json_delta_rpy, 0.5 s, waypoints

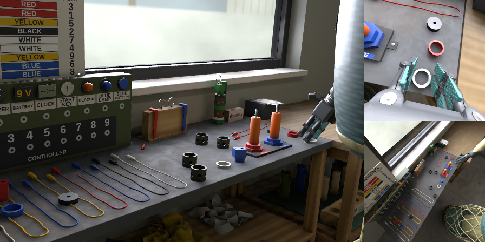R 431 -680 31, 49 -11 -86, -21 -98 0, 43. Base. Camera 5 784 423, 54 -80 -24, -82 -57 5

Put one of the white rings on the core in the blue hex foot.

{"arm": {"position": {"x": 12.9, "y": 14.1, "z": 49.2}, "rotation": {"roll": 0.2, "pitch": 0.1, "yaw": 0.0}, "grip": 0.30}}
